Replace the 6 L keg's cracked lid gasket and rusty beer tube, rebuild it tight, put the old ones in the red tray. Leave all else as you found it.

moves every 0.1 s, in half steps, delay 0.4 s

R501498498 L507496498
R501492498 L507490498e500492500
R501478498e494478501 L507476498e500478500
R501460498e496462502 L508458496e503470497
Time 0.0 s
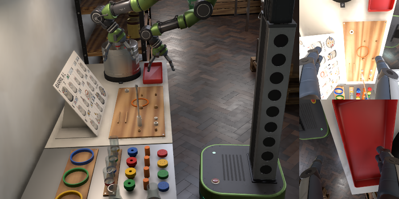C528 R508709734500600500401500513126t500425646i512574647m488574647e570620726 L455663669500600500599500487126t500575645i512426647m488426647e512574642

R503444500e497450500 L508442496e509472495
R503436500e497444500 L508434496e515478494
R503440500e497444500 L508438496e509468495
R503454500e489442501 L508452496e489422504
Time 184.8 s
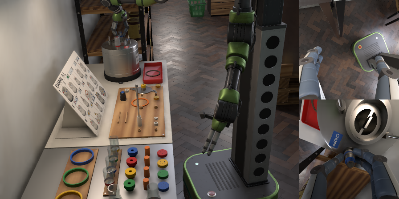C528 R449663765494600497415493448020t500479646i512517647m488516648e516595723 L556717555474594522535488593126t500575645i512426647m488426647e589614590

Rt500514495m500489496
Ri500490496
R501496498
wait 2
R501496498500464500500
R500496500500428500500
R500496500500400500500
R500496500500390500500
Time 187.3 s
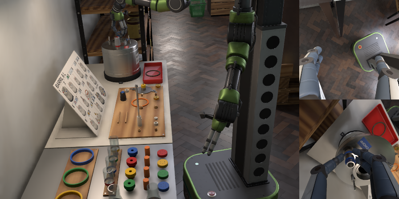C528 R448662765506600496578493438017t500481645i512516646m488516647e536607717 L556717555474594522535488593126t500575645i512426647m488426647e589614590

R501490498
R501480498
R500468500
R502460501
R503456500
R503454500
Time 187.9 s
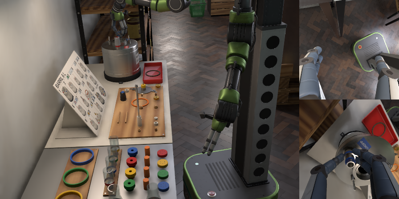C528 R448661765506600496578493438017t500481645i512516646m488516647e536607717 L556717555474594522535488593126t500575645i512426647m488426647e589614590

R503456500
R501454498
R504444495500498500500
R508434484500496500500
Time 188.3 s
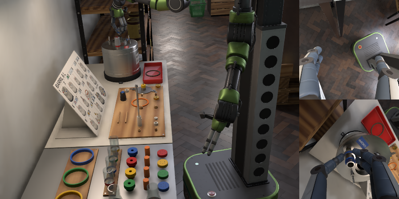C528 R448655765506600496578493438017t500481645i512516646m488516647e536607717 L556717555474594522535488593126t500575645i512426647m488426647e589614590

R518432455500494500500
R532442423500492500500
R545464394500492500500
R550482378498490499500
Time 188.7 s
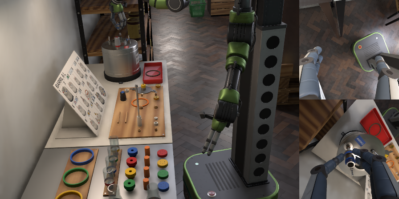C528 R448648765505600496579493438017t500481645i512516646m488516647e535607717 L556717555474594522535488593126t500575645i512426647m488426647e589614590

R553498371498490499500
R552506370498490499500
R550514368498492499500
R546518370500492500500
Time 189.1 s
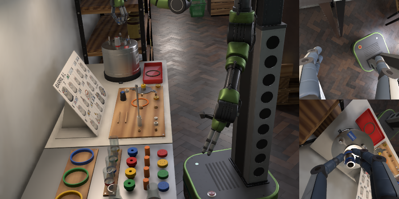C528 R452639755505600496581494441017t500481645i512516646m488516647e539609713 L556717556474594522535488593126t500575645i512426647m488426647e589614590

R541528371500490500500
R537538373500490500500i500491497m500488495
R528552373497490500500
R522564378497490500500
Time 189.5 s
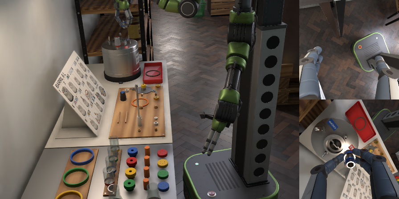C528 R461640731506600497584493446017t500481645i512516646m488516647e553613704 L556717555474594522535488593126t500575645i512426647m488426647e589614590

R512576386497490500500
R505586393498490499500
R495596401498490499500
R489602409500490500500
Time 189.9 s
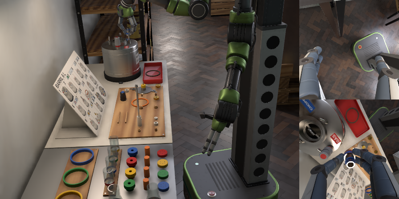C528 R466647710506600497587494451017t500481645i512516646m488515647e562614700 L556717555474594522535488593126t500575645i512426647m488426647e589614590

R485606413499490502500
R483610419499490502500
R484614425499490502500
R483618432499492502500
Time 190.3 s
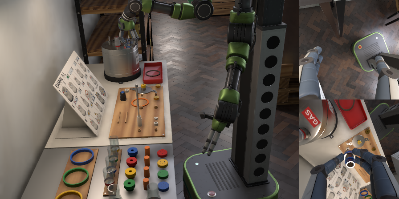C528 R467659695507600497589493455017t500481645i512516646m488515647e564614700 L556717555474594522535488593126t500575645i512426647m488426647e589614590

R485622442499492502500
R489626453
R494622467499494502500
R498612477
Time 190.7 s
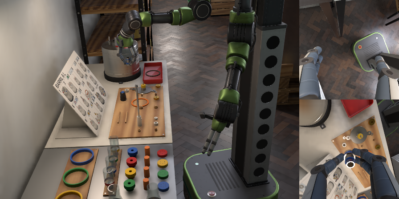C528 R464680679507600498592493461017t500481645i512516646m488515647e558614697 L556717555474594522535488593126t500575645i512426647m488426647e589614590

R499592489
R501574496499498502500
R503550500
R503530503
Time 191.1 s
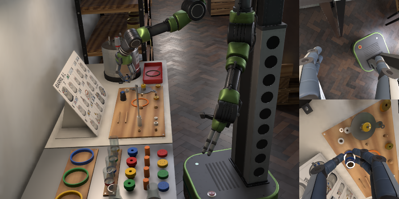C528 R462700672507600498593493464017t500481645i512516646m488515647e549612693 L556717555474594522535488593126t500575645i512426647m488426647e589614590

R502514501
R502504501
hold
hold
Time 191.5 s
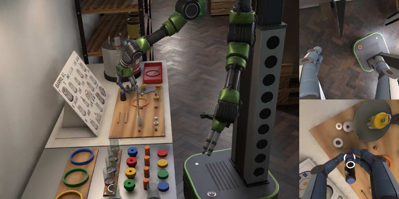C528 R462712671507600498594493465017t500481645i512516646m488515647e544611691 L556717555474594522535488593126t500575645i512426647m488426647e589614590

hold
hold
hold
R500500503
hold
R500498503
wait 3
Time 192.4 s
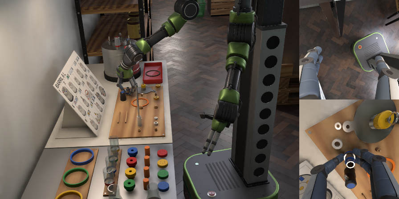C528 R462713671506600498594493466017t500481645i512516646m488515647e543611691 L556717555474594522535488593126t500575645i512426647m488426647e589614590

Rt500507498i500495499m500494498
Rt500500499i500499500m500499500
R502496501t500498500i500501500m500501500
Rt500497500i500503500m500503500
Rt500497500i500504500m500504500
R502498501t500493500i500508500m500510500
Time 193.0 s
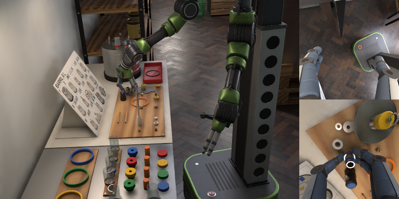C528 R462713671506600498594493465018t500481645i512516647m488516647e543611691 L556717555474594522535488593126t500575645i512426647m488426647e589614590

Rt500493500i500509500m500510500
hold
hold
R502466501500502500500t500502500i500498500m500497499
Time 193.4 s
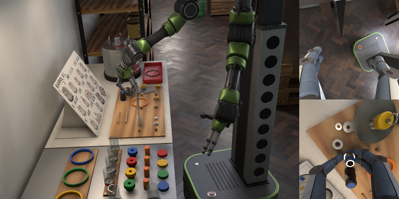C528 R462713671506600498594493466023t500478645i512519647m488518647e544611691 L556717555474594522535488593126t500575645i512426647m488426647e589614590

R502432504500504500500t500505500i500495500m500494499
R504394511500508500500
R509374520498510499500t500505500i500495500m500495500
R512364533498514499500t500505500i500495500m500496500
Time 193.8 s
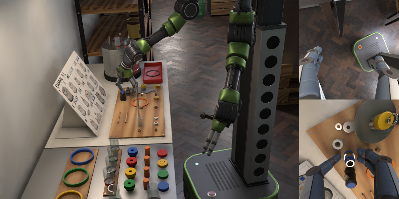C528 R462713671506600498594493465039t500471645i512527647m488528647e544611692 L556717555474594522535488593126t500575645i512426647m488426647e589614590

R515364545498516499500t500502500i500498500m500499500
R518368561500520497500t500502500i500498500m500499500
R520372570500522497500
R523378580500524497500t500502500i500498500m500499500
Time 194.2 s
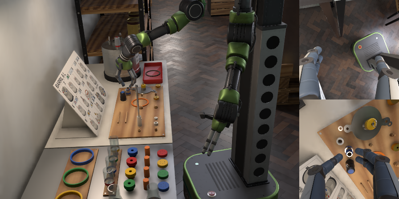C528 R462697673506600497592493461028t500477645i512522647m488522646e554613695 L556717555474594522535488593126t500575645i512426647m488426647e589614590

R523382586500526497500
R521386592500528497500t500502500m500499500
R516392598500528497500t500500501m500499500
R508400607500528497500t500499500
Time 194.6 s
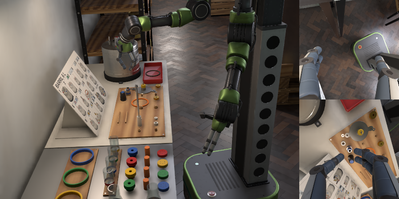C528 R464678681506600496588493453024t500479645i512520647m488520646e559614698 L556717555474594522535488593126t500575645i512426647m488426647e589614590

R500410614498528499500t500499500
R491422622498528499500i500501500
R483432628500528497500
R474446633501528498500
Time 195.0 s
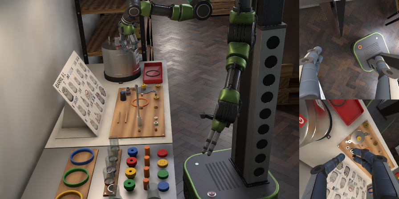C528 R467659695506600494580491440021t500481645i512518647m488519646e562614699 L556717555474594522535488593126t500575645i512426647m488426647e589614590

R467458636501528498500
R461470636501526498500
R456478637500526500500
R453484637500526500500
